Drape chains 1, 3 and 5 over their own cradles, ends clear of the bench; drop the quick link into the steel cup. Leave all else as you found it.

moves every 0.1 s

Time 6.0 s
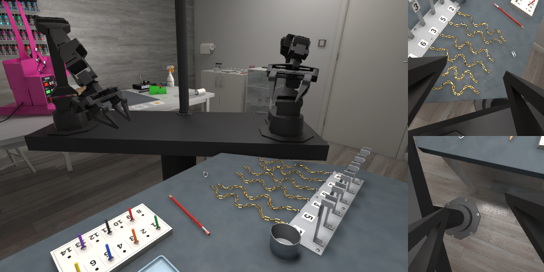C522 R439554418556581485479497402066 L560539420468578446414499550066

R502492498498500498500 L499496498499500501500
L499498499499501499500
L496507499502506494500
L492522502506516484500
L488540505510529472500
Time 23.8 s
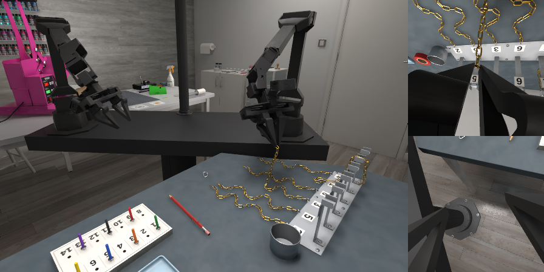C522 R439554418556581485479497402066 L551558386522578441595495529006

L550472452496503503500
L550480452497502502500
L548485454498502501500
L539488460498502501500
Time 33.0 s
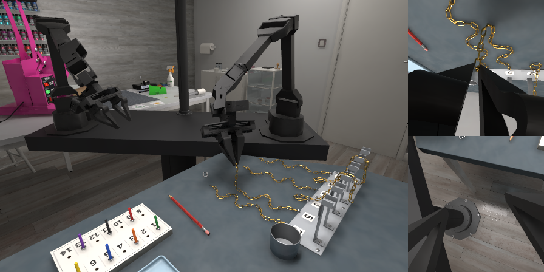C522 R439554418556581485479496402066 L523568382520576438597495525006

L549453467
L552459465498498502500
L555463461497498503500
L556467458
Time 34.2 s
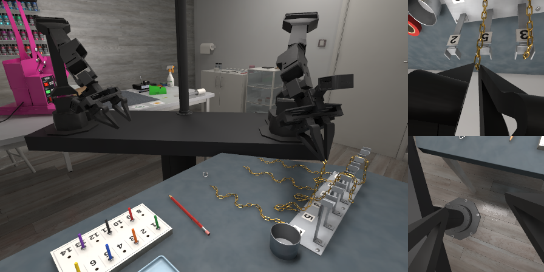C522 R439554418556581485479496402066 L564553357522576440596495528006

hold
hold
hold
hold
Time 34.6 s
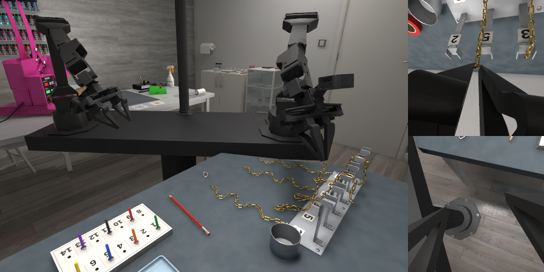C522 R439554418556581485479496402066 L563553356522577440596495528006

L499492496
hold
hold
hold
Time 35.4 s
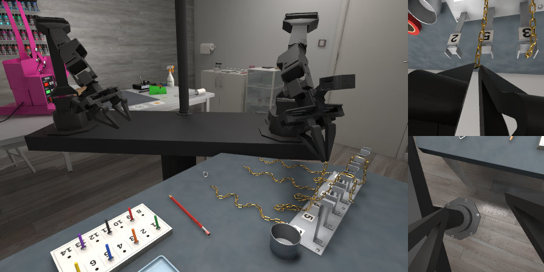C522 R439554418556581485479496402066 L564553355523577440596494529006

L524494472498494501500
L526496469498493501500
L526500469499492501500
L524505471500491501500
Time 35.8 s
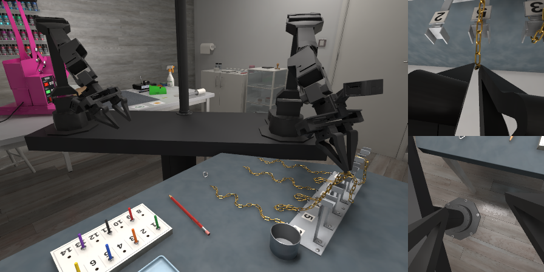C522 R439554418556581485479496402066 L572555347527577442593494535006

L523510474500490502500
L521516477501489502500
L519519479501488503500
L516519482501489502500
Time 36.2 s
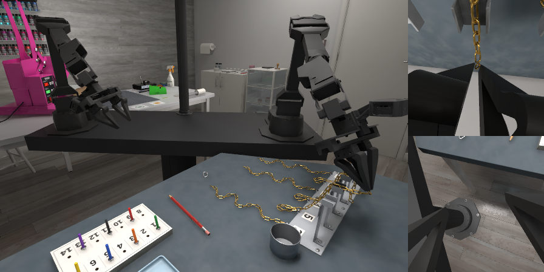C522 R439554418556581485479496402066 L579562340532579448589495546006

L512515484501491502500
L508507488
hold
hold
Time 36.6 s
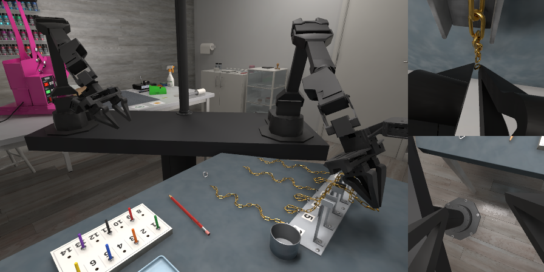C522 R439554418556581485479496402066 L582568338534581453585494552006

hold
hold
hold
L500491495497499501515
hold
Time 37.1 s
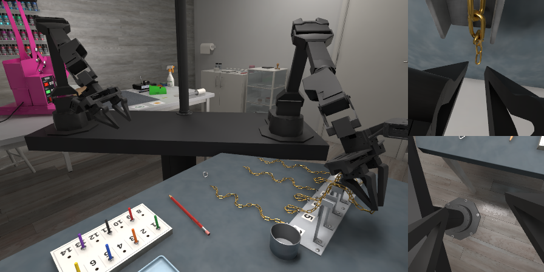C522 R439554418556581485479496402066 L582568338534581453585494552021

hold
hold
L499477496496502500500
L497463498496504500500
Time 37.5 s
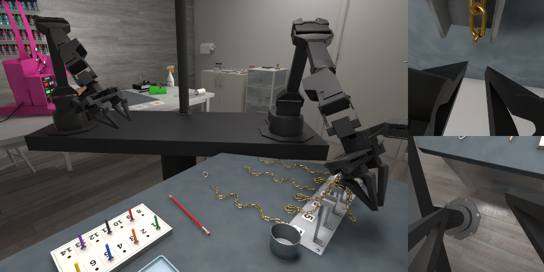C522 R439554418556581485479496402066 L582568338534581453585494552021

L491451506496506500500
L483442515495507500503
L468449527495509501500
L454463537495510501500
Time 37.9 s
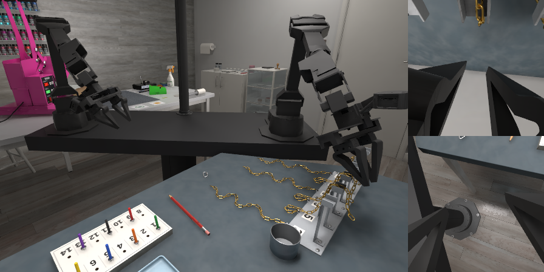C522 R439554418556581485479496402066 L577556343531580449589494545024

L445477544495510502500
L443486547495510501500
L445493547495511501500
L447498546496511501503
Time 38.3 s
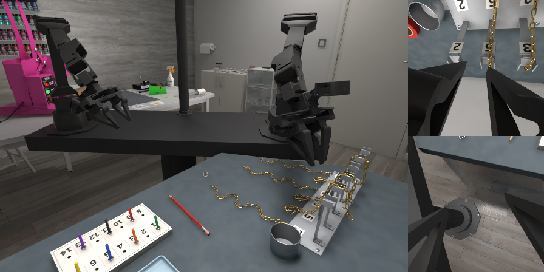C522 R439554418556581485479496402066 L558556358524579444593496535025

L449502545496510501500
L449505545496510501500
L449508545496510500500
L449511546497511500500
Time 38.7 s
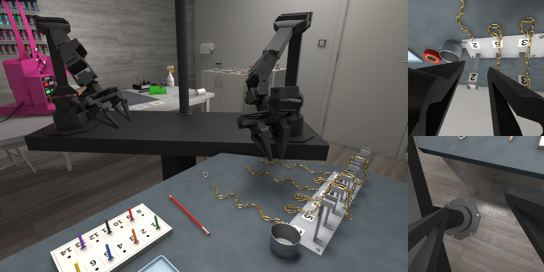C522 R439554418556581485479496402066 L542561373518579441596497526027

L450514546498511499500
L452517546498510499503
L451518546498510498500
L449520546498510498500
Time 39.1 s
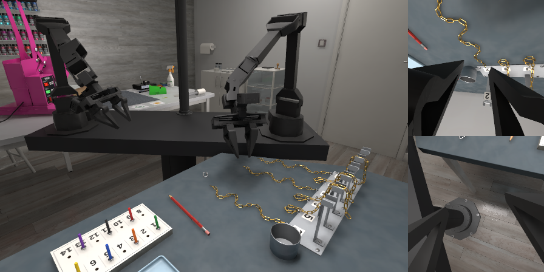C522 R439554418556581485479496402066 L525567388512578438599497516030

L449521544498510499500
L450523540498510500500
L454526535498509501500
L456526530498509502500
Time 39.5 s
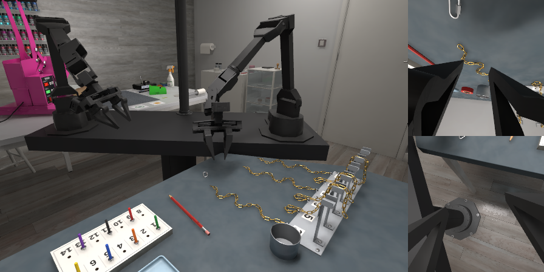C522 R439554418556581485479496402066 L510577402507577437600496506030

L461521523497508502500
L468516517498507502500
L478508510
hold
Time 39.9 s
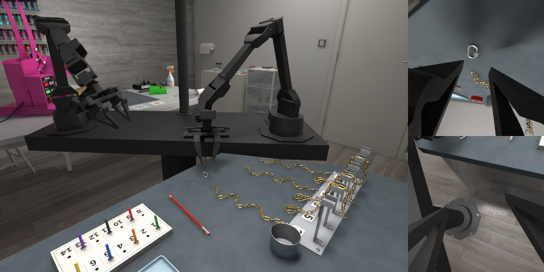C522 R439554418556581485479496402066 L502583408502576436600496500030

hold
hold
L493499492
L493503487498500502500
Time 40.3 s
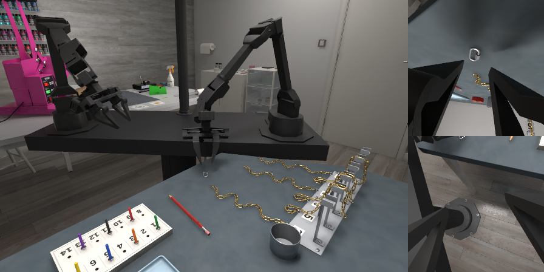C522 R439554418556581485479496402066 L502584408502576435600496499030

L494508484
L494509484499499502500
L493509488
L493508491
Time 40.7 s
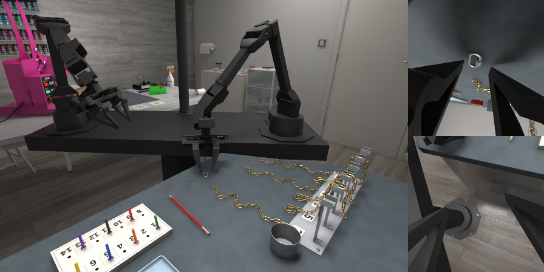C522 R439554418556581485479496402066 L502589404503576435600496500030

L493504494
hold
hold
L494497496
L493496496499500502496
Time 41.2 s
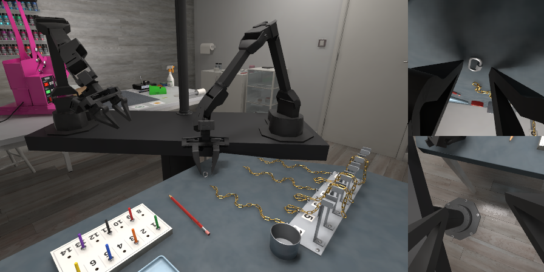C522 R439554418556581485479496402066 L502590404503576435600496500031

L493495496
L494495496499500502496
hold
L495495497499500502496
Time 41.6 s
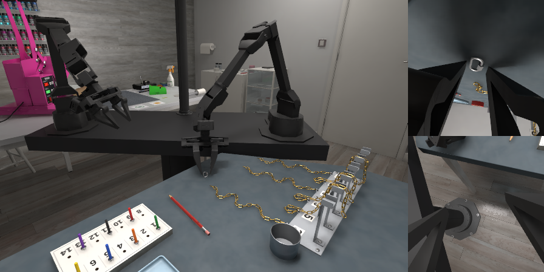C522 R439554418556581485479496402066 L501590404503576435600496500024

hold
L495495497499500502496
hold
L495495497499500502496
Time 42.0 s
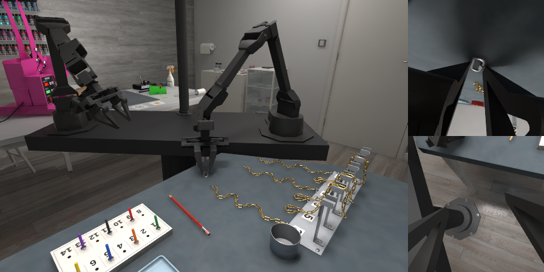C522 R439554418556581485479496402066 L501590404503576435600496500016

hold
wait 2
L497486492499500503496
L501475487
L506461478498501504500
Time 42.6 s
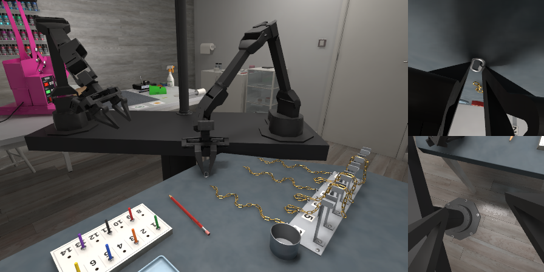C522 R439554418556581485479496402066 L502589403503576435600495500015

L511449469
L516445461
L522447454497500504500
L525452447497500504500
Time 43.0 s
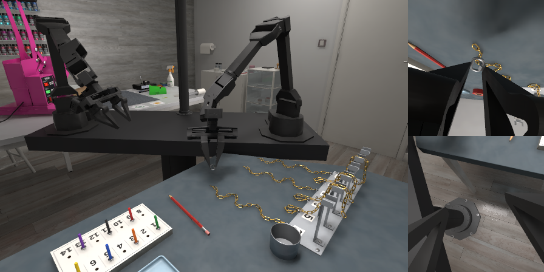C522 R439554418556581485479496402066 L508577392502576435600495498015

L525458442497500504500
L527472440497500503500
L528483440498500502500
L529489440
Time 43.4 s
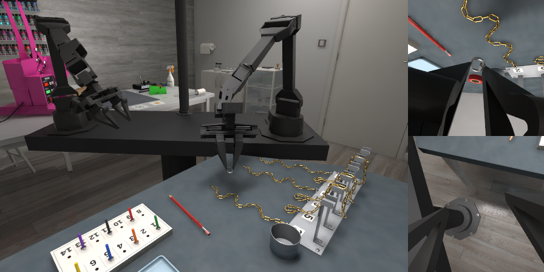C522 R439554418556581485479496402066 L518570375502575434600495497015

L529494439498501502500
L530495438498501502500
L530494437
L530493438
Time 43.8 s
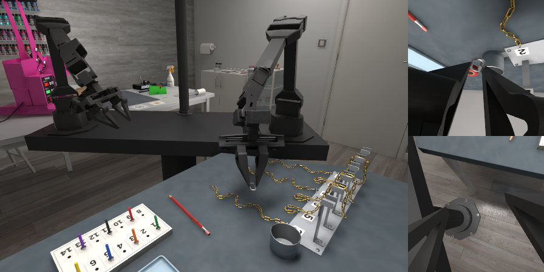C522 R439554418556581485479496402066 L529571356502576435600494496015

L528493442497500502500
L523492452
L516492463
L507491476
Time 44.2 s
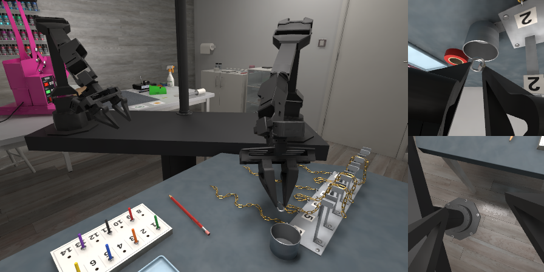C522 R439554418556581485479496402066 L538571341502575434600494496015

hold
L497490491
hold
L496490493
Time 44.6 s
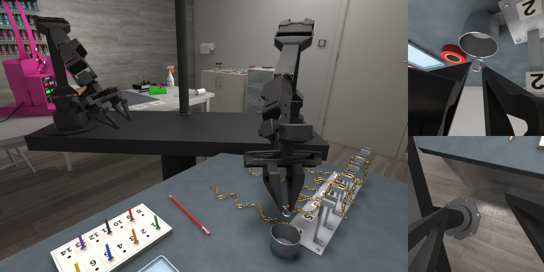C522 R439554418556581485479496402066 L539572339501575434600495496015

L497495489
L496501484
L496508481
L497513480
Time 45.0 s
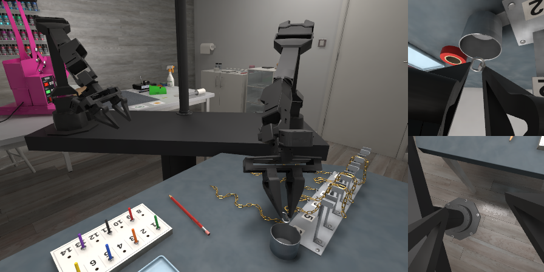C522 R439554418556581485479496402066 L539575337501576434600495496015

L497513482
L497511486
L497504489
hold
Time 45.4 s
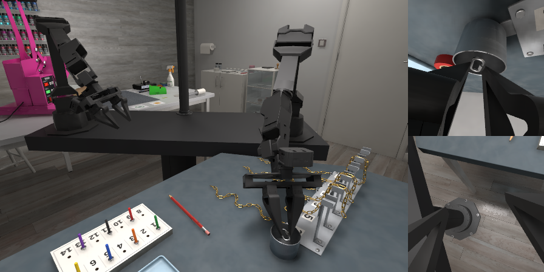C522 R439554418556581485479496402066 L538582334501576435600495496015

hold
hold
L498490493497500501512
hold
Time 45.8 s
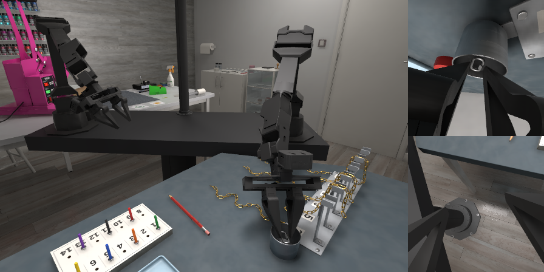C522 R439554418556581485479496402066 L538582333501575434600495496026

hold
hold
L498488495
L499480499497497502500
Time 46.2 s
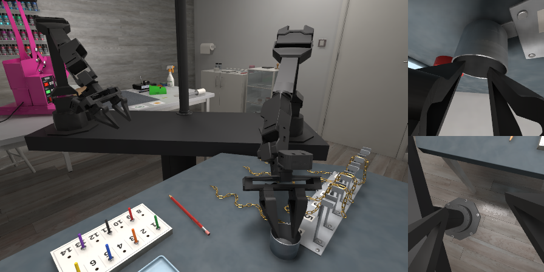C522 R439554418556581485479496402066 L538582333501575434600495496027

L499468504497493502500
L500453511497488502500
L498438518497485502506
L495434524497482503500
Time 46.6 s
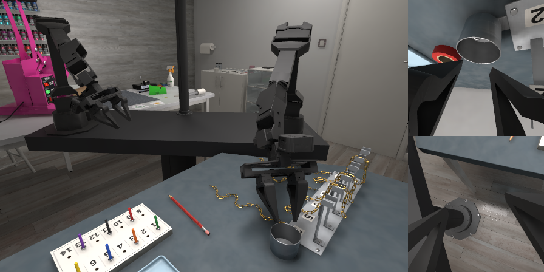C522 R439554418556581485479496402066 L539573337510575435599495510033

L493436531498481503515
L488440539498479503500
L483444546498479503513
L478448549497479503500
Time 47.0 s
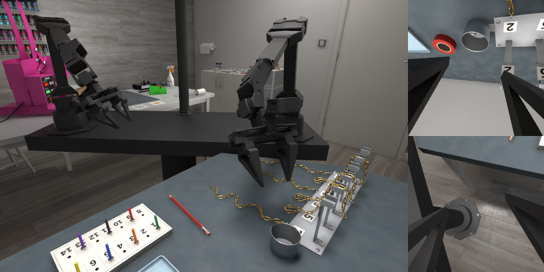C522 R439554418556581485479496402066 L536560350524576440594497534061

L475453548497480503505
L479459540497484503500
L484464529497488503500
L491470516497493503500
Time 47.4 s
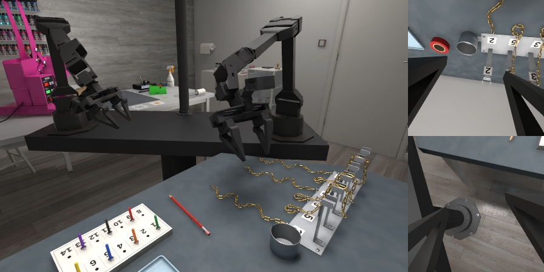C522 R439554418556581485479496402066 L529553364534577445587496549066

hold
hold
hold
hold
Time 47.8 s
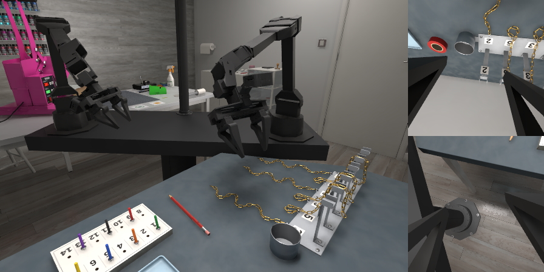C522 R439554418556581485479496402066 L529552365535577446586496551066

hold
hold
hold
hold
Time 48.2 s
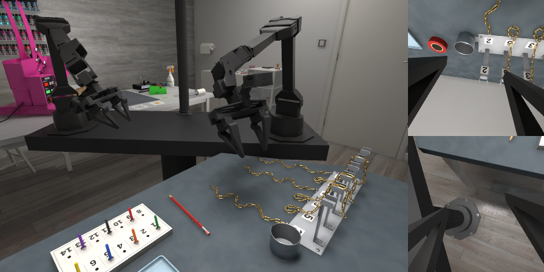C522 R439554418556581485479496402066 L529552365535577446586496551066

hold
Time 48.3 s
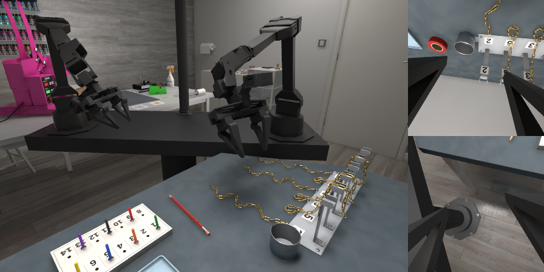C522 R439554418556581485479496402066 L529552365535577446586496551066

hold
hold
hold
hold
hold
hold
L498481498
done
